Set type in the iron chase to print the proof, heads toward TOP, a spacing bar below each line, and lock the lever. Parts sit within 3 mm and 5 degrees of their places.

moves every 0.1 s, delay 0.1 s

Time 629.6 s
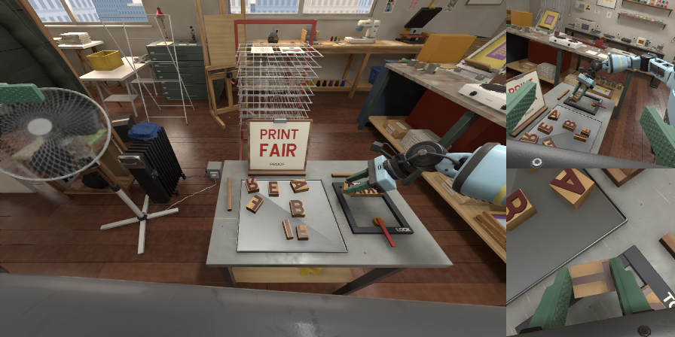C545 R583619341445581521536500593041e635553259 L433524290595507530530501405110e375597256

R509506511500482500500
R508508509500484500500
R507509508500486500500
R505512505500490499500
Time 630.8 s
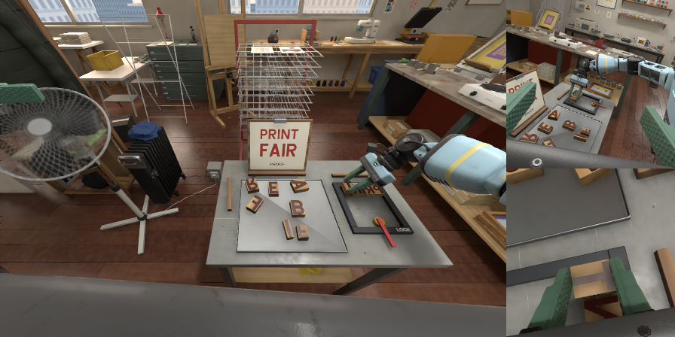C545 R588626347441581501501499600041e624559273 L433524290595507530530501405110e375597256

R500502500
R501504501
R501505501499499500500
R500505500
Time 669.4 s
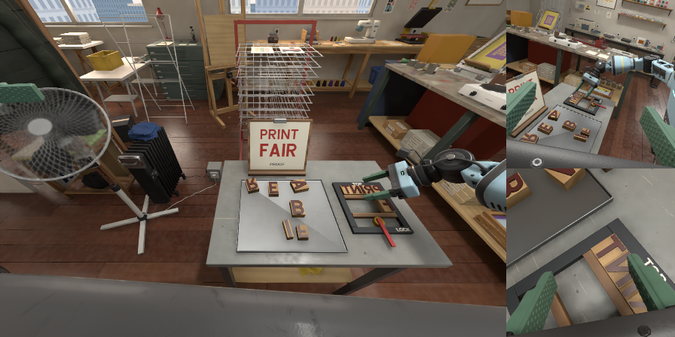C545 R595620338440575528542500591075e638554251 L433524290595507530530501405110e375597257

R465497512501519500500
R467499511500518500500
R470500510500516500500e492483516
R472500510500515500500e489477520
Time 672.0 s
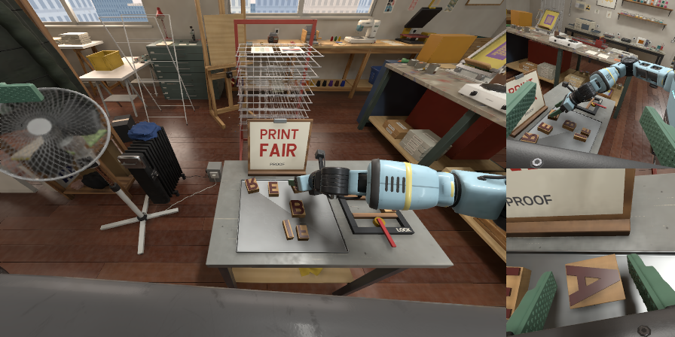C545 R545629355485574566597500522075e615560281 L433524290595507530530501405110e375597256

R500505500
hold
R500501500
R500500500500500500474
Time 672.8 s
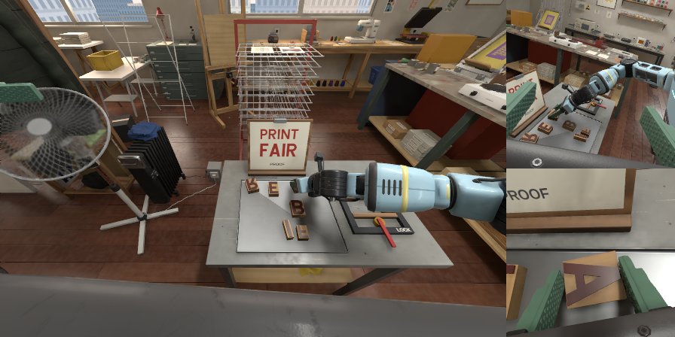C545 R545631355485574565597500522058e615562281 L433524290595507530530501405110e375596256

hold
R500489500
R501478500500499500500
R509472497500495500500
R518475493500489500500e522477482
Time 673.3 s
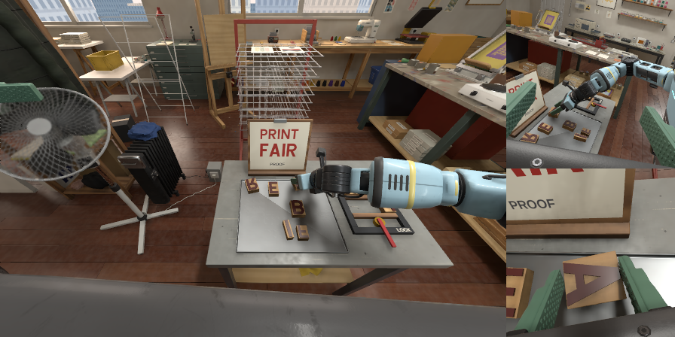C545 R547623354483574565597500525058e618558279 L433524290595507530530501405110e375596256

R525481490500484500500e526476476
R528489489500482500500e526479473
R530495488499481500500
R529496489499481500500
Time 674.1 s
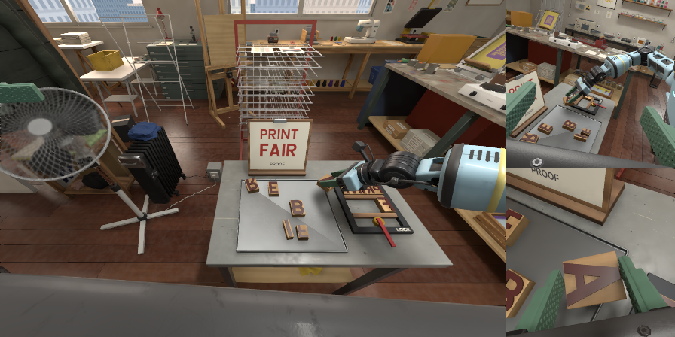C545 R569617346456574550575500566058e633543262 L433524290595507530530501405110e375597257

R522500491500486500500e514522479
R524500490500484500500
R526499489500482501500
R528500488500481501500
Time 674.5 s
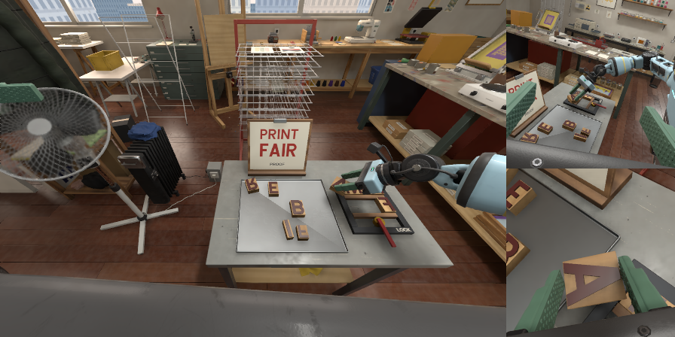C545 R579617342446574539558500581058e637550253 L433524290595507530530501405110e375596256

R529502488500480500500
R529502488500480500500
R529502488500481500500
R529503488501481500500
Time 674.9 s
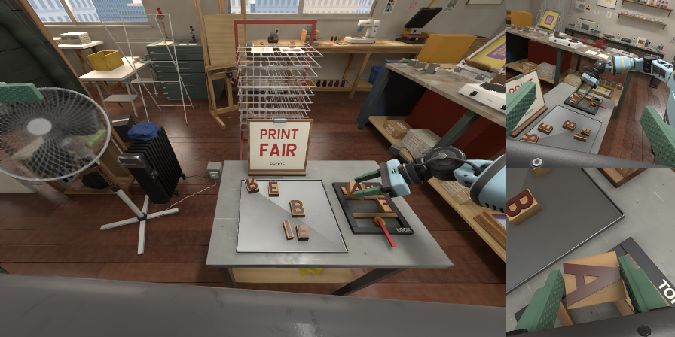C545 R590617337437574524536500593058e638553251 L433524290595507530530501405110e375596256

R529505488500481500500
R528507489500482500500
R525510491500484500500
R519513492500487500500
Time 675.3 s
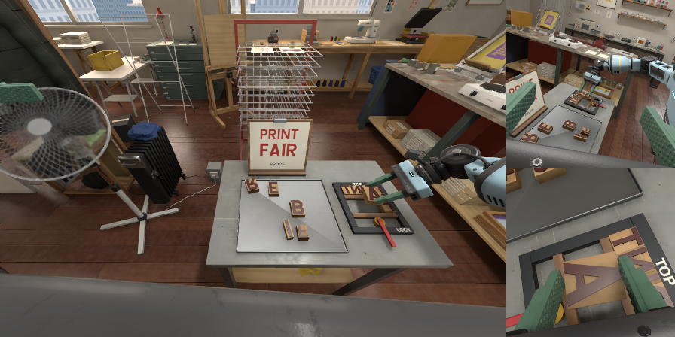C545 R602620332433574507510499599058e637556254 L433524290595507530530501405110e375597256

R510515495
R504514498500497500500
R501508500
hold
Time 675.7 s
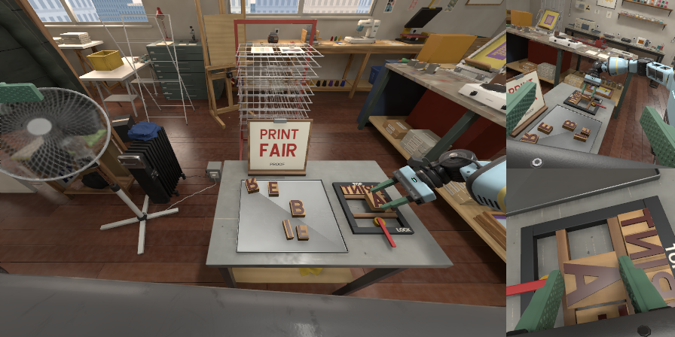C545 R606626330432574500500500600058e634559258 L433524290595507530530501405110e375597256

hold
hold
R500501500
R500502501
R500504501
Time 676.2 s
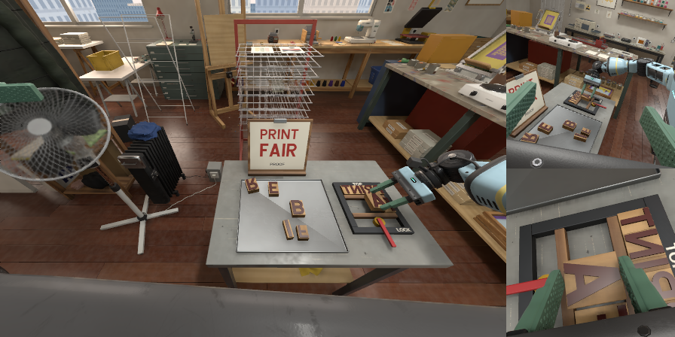C545 R606626331432574500500500600058e634560258 L433524290595507530530501405110e375597256

R500504501
R501505500
R501505500e499498502
R500505500e499498502
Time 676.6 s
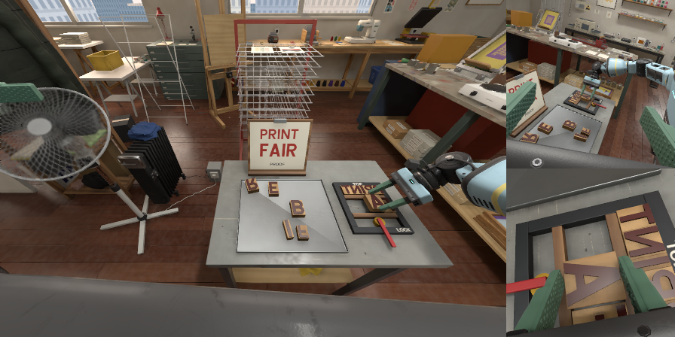C545 R606628331432574500500500600058e633561259 L433524290595507530530501405110e375597256

R500504500e499500501
R501505499
R501505500
R501505500
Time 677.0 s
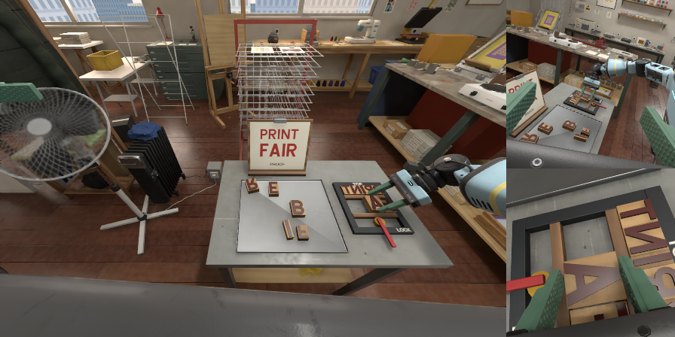C545 R607630331432574500500500600058e633561260 L433524290595507530530501405110e375596256

R501504500
R501504500
R500504500
hold
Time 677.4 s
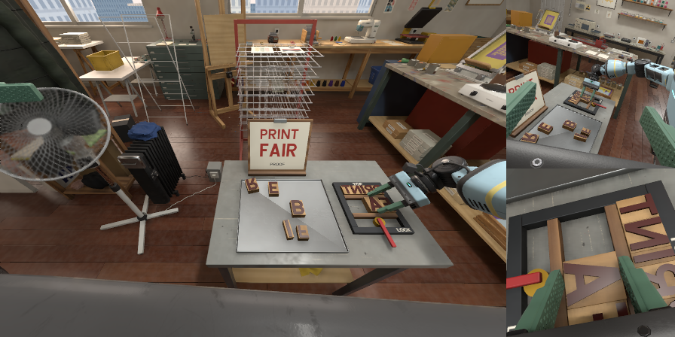C545 R607632331432574501500500600058e633562260 L433524290595507530530501405110e375596256

hold
R500501500500500499510
R500501500499500499505
R500500500
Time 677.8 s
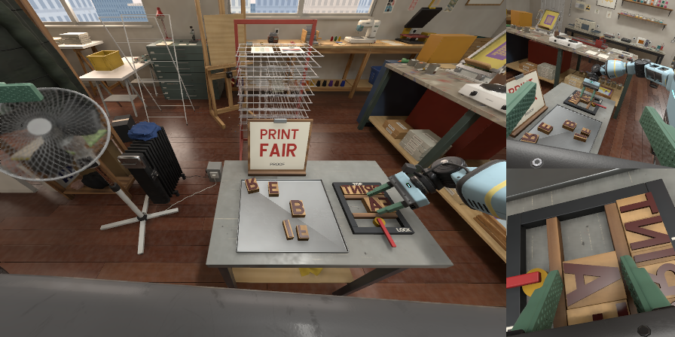C545 R607632331433574501500500600068e632562260 L433524290595507530530501405110e375596256

R500491500
R499481499
R488476497
R474477492500499500512
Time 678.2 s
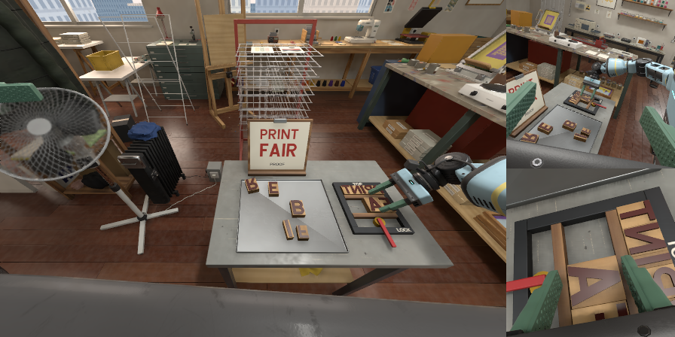C545 R606627331433574500500500600063e633560259 L433524290595507530530501405110e375596256

R461482489500498499500
R454488487500498498500
R450493486500497499500
R450495485500497499500e501493498
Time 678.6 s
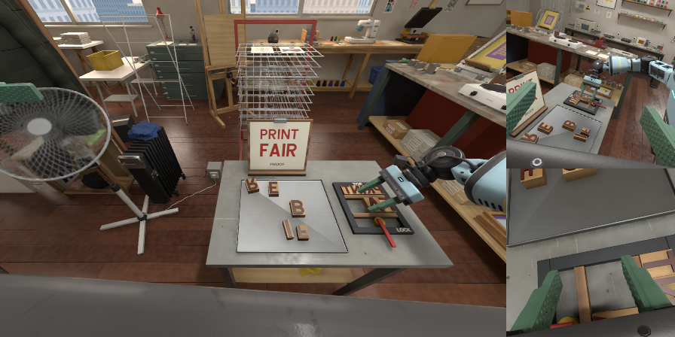C545 R589621326435576499498500600064e637556254 L433524290595507530530501405110e375596256

R450497485500498499500e498493504
R450498486500498499500
R450500486500497498500
R451500485500497498500
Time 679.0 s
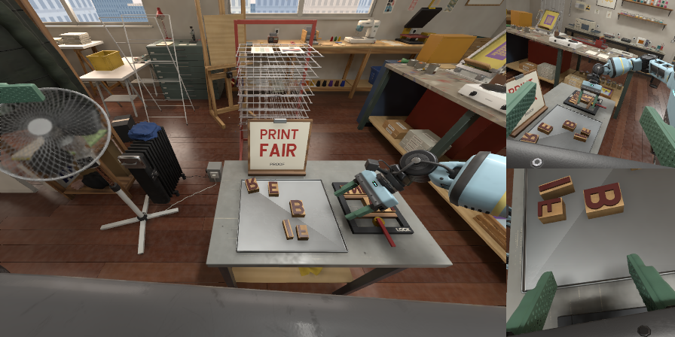C545 R567620320436577496494500600075e636554256 L433524290595507530530501405110e375597257

R450500485500498499500
R450502486500498499500e488497520
R451504486500497499500e484496524
R452505486500497498500
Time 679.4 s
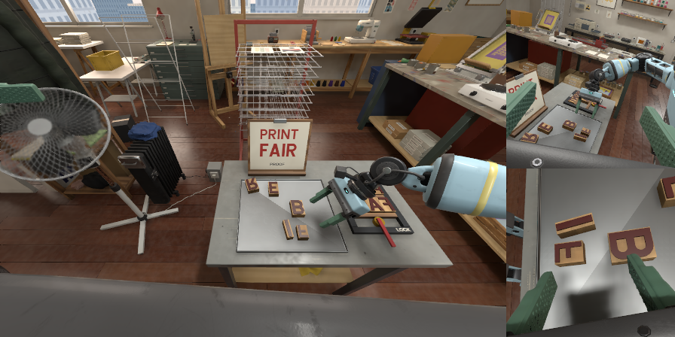C545 R546620313438579494490500600075e632553263 L433524290595507530530501405110e375597257

R457506488
R464508489501499499500
R475510492
R485511495500499500500
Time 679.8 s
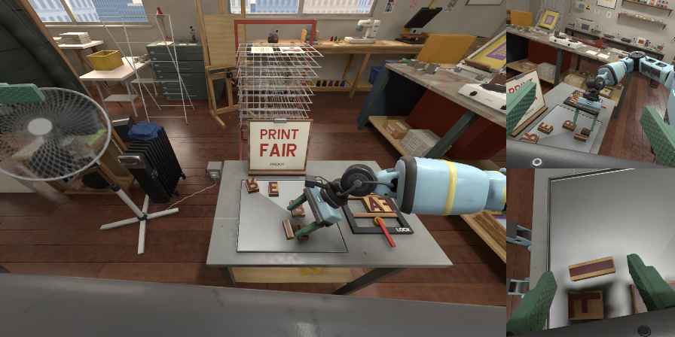C545 R529623308440580493488500599075e624553273 L433524290595507530530501405110e375597257

R494509498
R498504500
hold
hold
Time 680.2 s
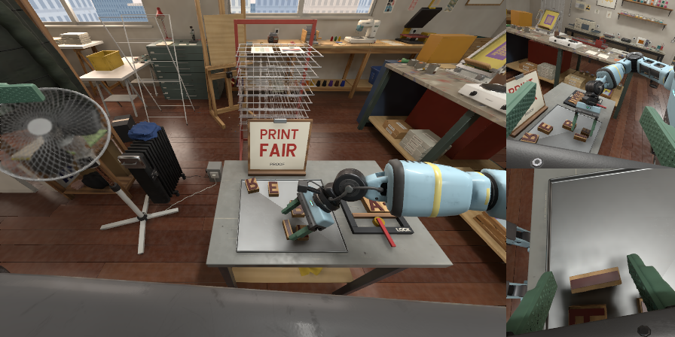C545 R526626308440580492487500599075e621554276 L433524290595507530530501405110e375597257

R500504500
R500509500
R500511500500499500500
R501509501
R500507500
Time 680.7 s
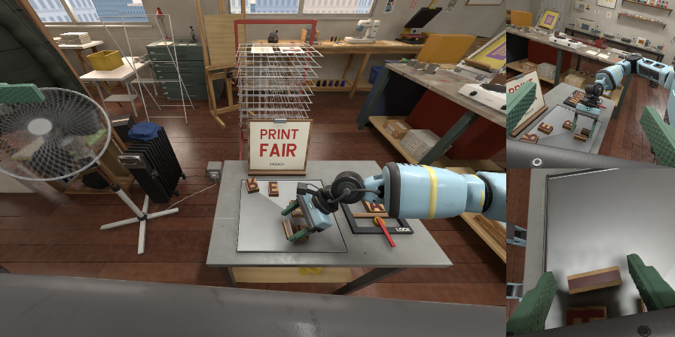C545 R526629308440580492487500599075e620556277 L433524290595507530530501405110e375597257

R500506500
hold
hold
R500500500500500500474
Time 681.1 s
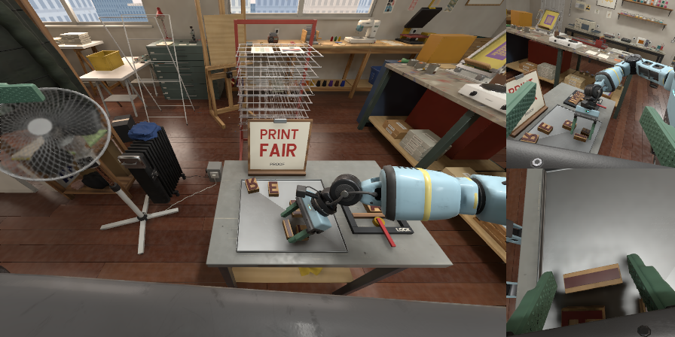C545 R526632308440580492486500599075e620558277 L433524290595507530530501405110e375597257

hold
hold
hold
hold
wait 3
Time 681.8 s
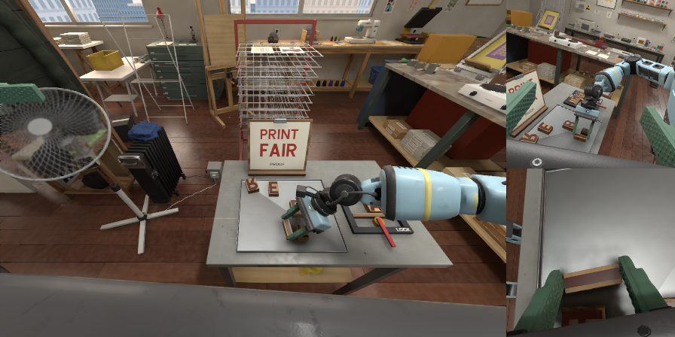C545 R526632308440580492486500599058e620558277 L433524290595507530530501405110e375597257

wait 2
R500488500e501490501
R502477501
R514472505500501499500
R528473509500502500500
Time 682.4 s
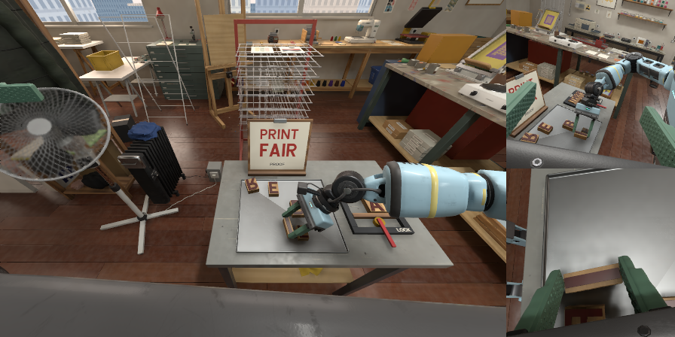C545 R527625308440580492486500599058e622552275 L433524290595507530530501405110e375596256

R541480513500502500500
R549489515500503500500
R552494517500503500500
R552497517500503500500e514499479
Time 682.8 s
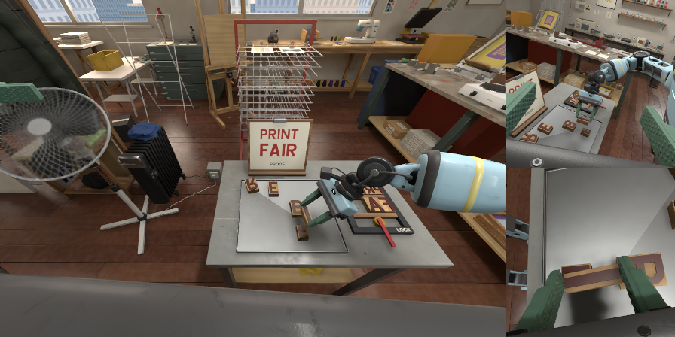C545 R542618313440580494490500599058e629551266 L433524290595507530530501405110e375597256

R551499517500503500500
R552500517500503500500
R552502517500503500500
R552502517500503500500
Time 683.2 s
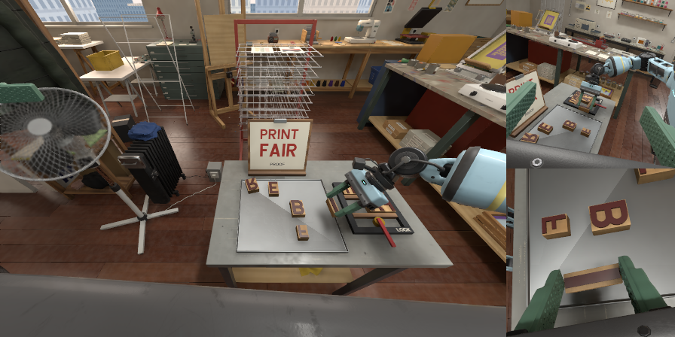C545 R565618320440580497494500600058e635552258 L433524290595507530530501405110e375597257

R552505517500503499500
R550507516500503499500e500501500
R544510514500502500500
R536511512500502500500
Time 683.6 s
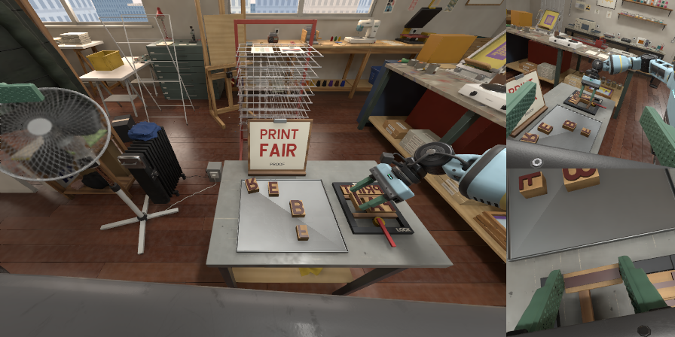C545 R587619327440580499499500600058e636553256 L433524290595507530530501405110e375597257

R522515507
R510515504
R503510502
hold
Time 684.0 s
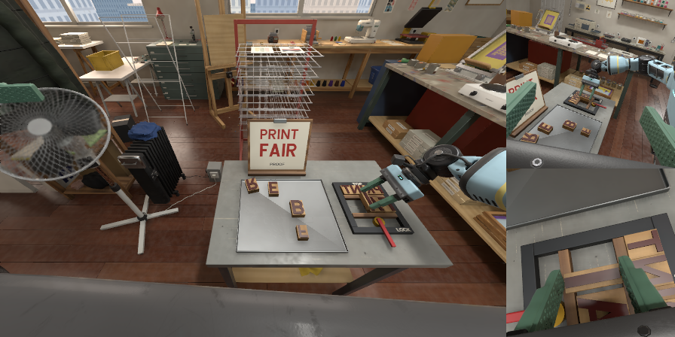C545 R597625331440580500500500600058e635556258 L433524290595507530530501405110e375597256

R499500500
hold
hold
hold
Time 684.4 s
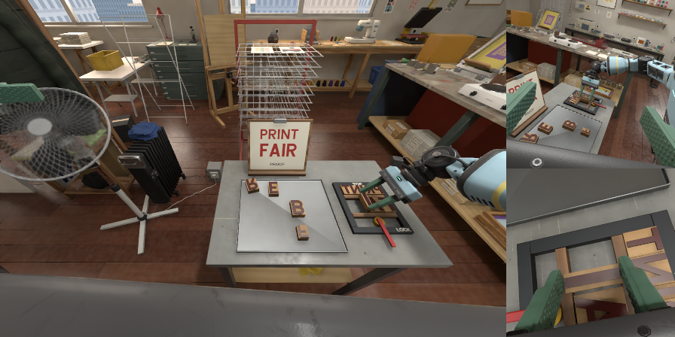C545 R597626331440580500500500600058e635556258 L433524290595507530530501405110e375597256

R501501500
R501503500
R501504500
R500505500
R500505500
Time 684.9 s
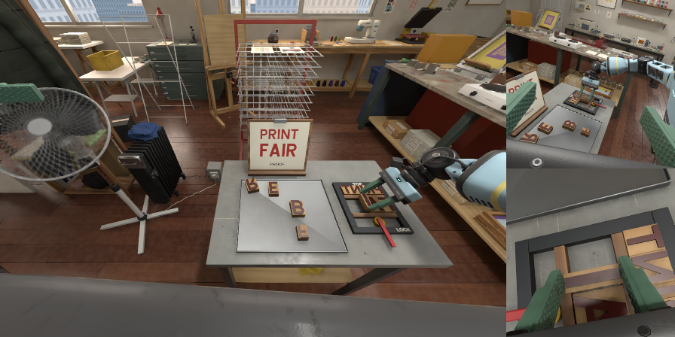C545 R598627331440580500500500600058e634557258 L433524290595507530530501405110e375597256

R500505500
R500505500
R500505500
R501505500
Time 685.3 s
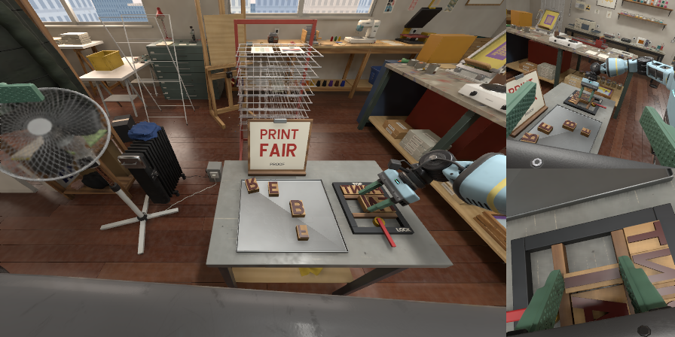C545 R598629331440580500500500600058e634558259 L433524290595507530530501405110e375597256

R501505500
R501505500
R501504500
R501504500
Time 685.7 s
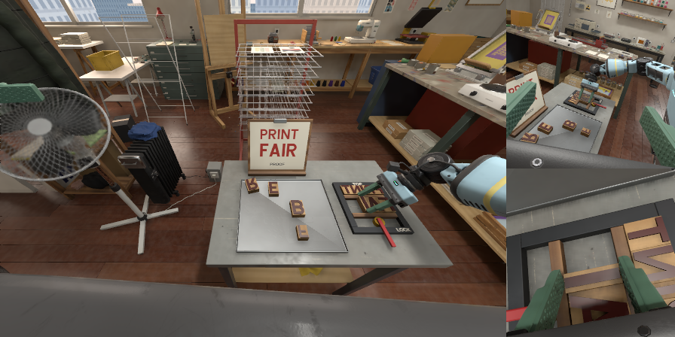C545 R598631331440580500500500600058e634559259 L433524290595507530530501405110e375597256

R501503500
R501502500
hold
hold
R500501500500501500510
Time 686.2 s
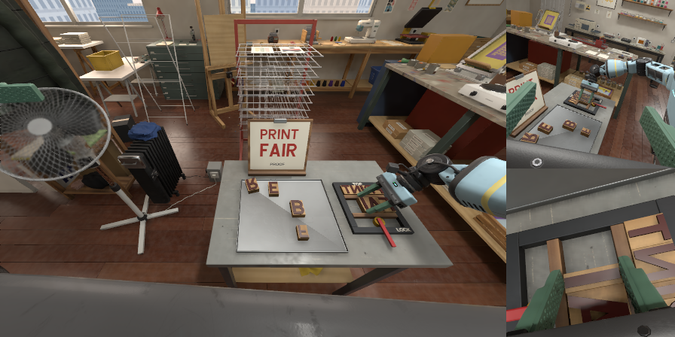C545 R598632331440580500500500600058e633559259 L433524290595507530530501405110e375597257

R500501500500501500505
hold
hold
R500498500
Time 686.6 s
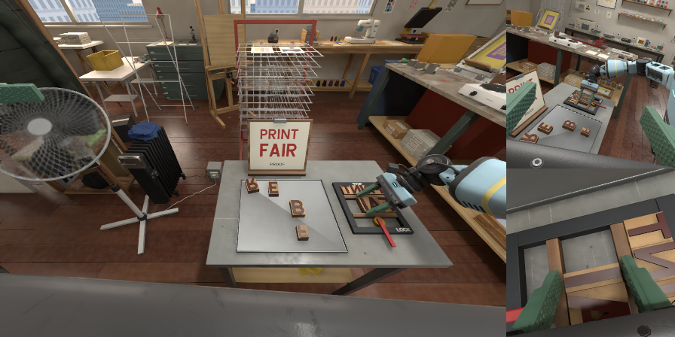C545 R598633331440580501501500600063e633559259 L433524290595507530530501405110e375597256

R500488500
R497478501500499500500
R482475504500498499500
R464479508500497499512e495488511
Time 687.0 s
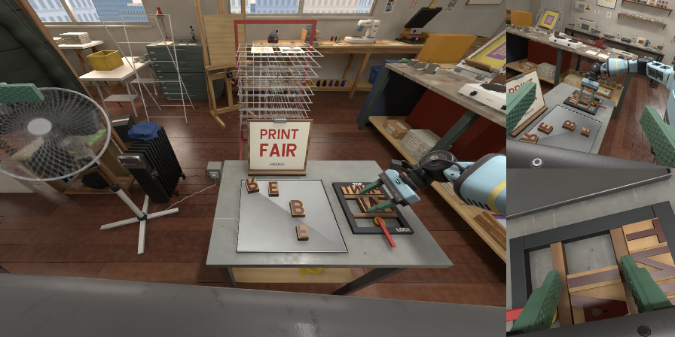C545 R598628331440580501501500600063e634558258 L433524290595507530530501405110e375597257

R451485511500496499500e489490519
R447491512500496499500
R446494512500496499500
R446497511500496499500
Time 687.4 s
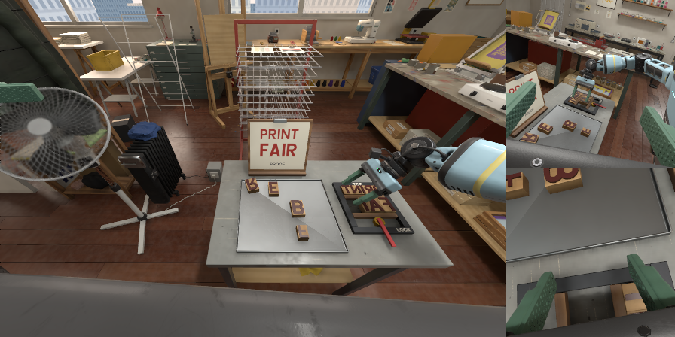C545 R577621336441581497495500600075e628554268 L433524290595507530530501405110e375597257

R445497511500496499500
R445498512500496499500e473497529
R446499512500496499500e470497529
R446499512501496499500e467499528
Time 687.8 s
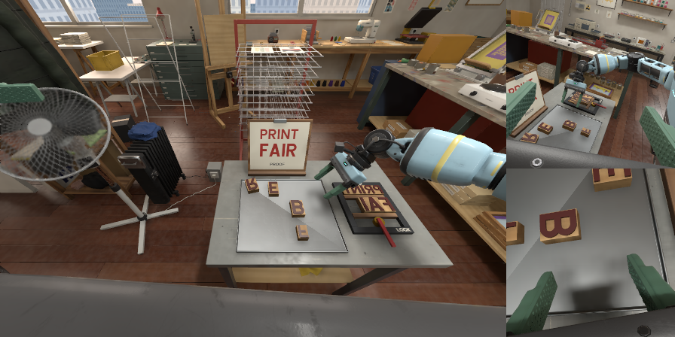C545 R556620340443582494490500599075e620553277 L433524290595507530530501405110e375597256

R446499512501496499500e464501526
R446501511500496499500e461502525
R446503511500495499500e458504524
R446503511501496500500e456504522
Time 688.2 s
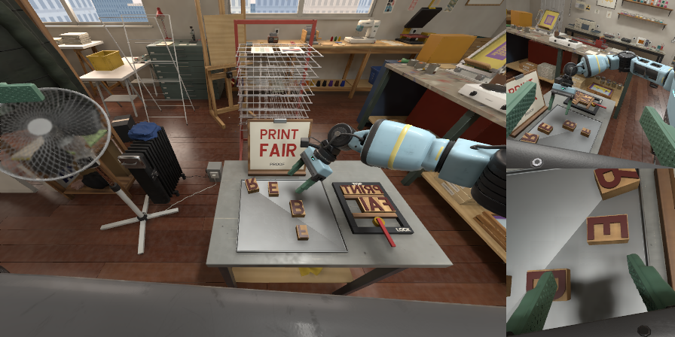C545 R533620345445583491483500599075e605554289 L433524290595507530530501405110e375597257

R446504511501496500500
R447505511501496499500
R453508510500496499500
R461508509500497499500
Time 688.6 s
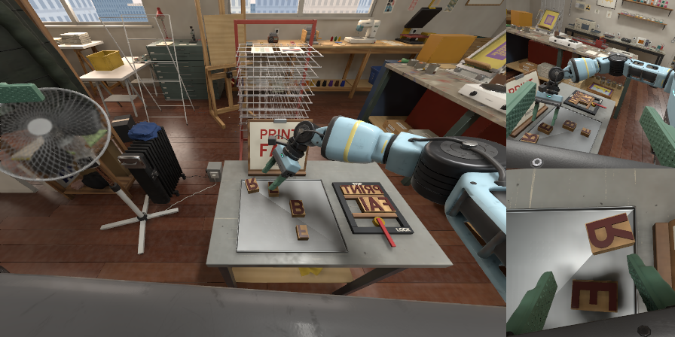C545 R510622350446583487477500597075e584556297 L433524290595507530530501405110e375597257

R473510506
R484511503501499500500
R493508501
hold
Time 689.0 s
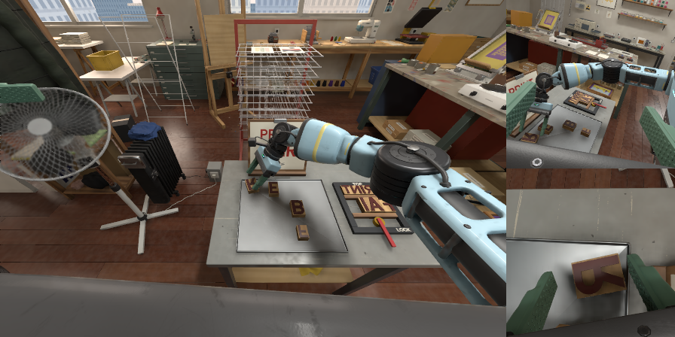C545 R497626353448584485474500596075e569561300 L433524290595507530530501405110e375597257

hold
hold
R501504502
R501508503
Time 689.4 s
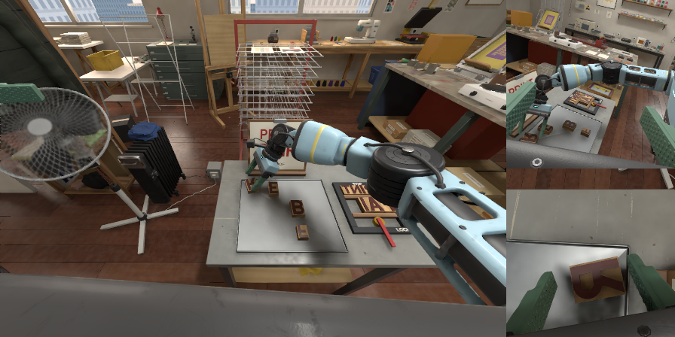C545 R497627353448584486473500596075e568561300 L433524290595507530530501405110e375597257

R500510502
R500509501
R500507500
R500506500
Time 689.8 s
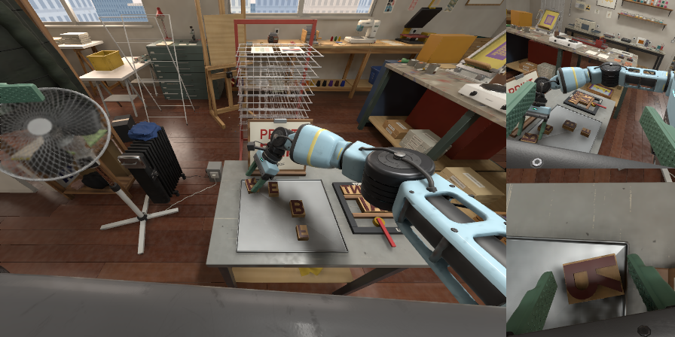C545 R497630354447584486473500596075e566564299 L433524290595507530530501405110e375597257

hold
hold
hold
R500500500500501500474
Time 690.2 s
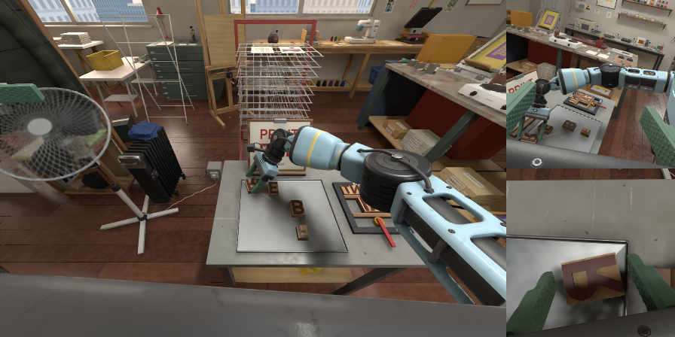C545 R497632354447584486473500596075e566565299 L433524290595507530530501405110e375597257

hold
hold
hold
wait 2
R501489500
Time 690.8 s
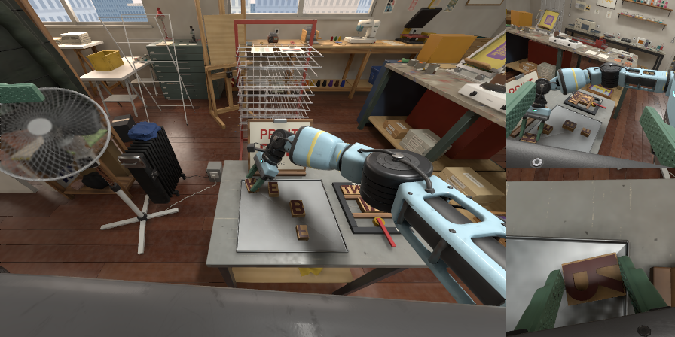C545 R497632354447584486474500597058e566565299 L433524290595507530530501405110e375597257

R502478500
R506474500500506500500
R511479498500512500500
R517485496500516500500
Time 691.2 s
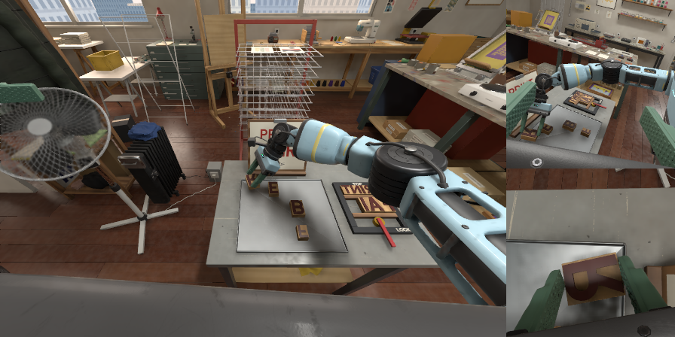C545 R498624354447584488478500597058e571560299 L433524290595507530530501405110e375597257

R519491495500518500500e536478494
R519495495500519500500
R519496496500519500500
R519497496499519500500
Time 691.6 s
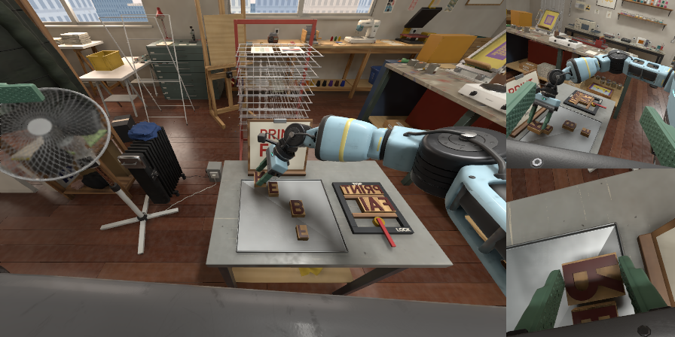C545 R505620352446584503504499600058e586551297 L433524290595507530530501405110e375597257

R519497496499520500500
R519498496500520499500
R519498496500519499500
R519498495500519500500
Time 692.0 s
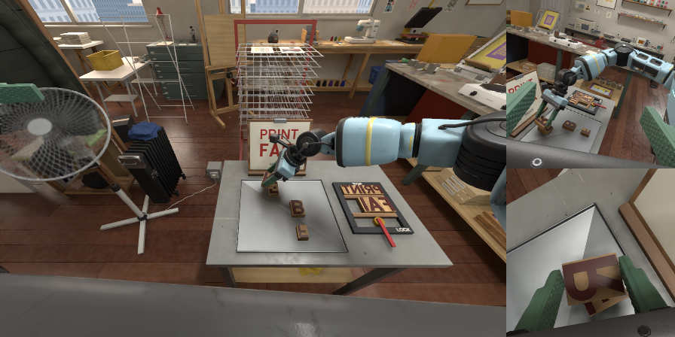C545 R514619350449584518532500595058e594542294 L433524290595507530530501405110e375597257

R519498495500519500500e505474493
R519498496500519500500e506480493
R519499496500520499500e508488493
R518499496499520499500e513497493
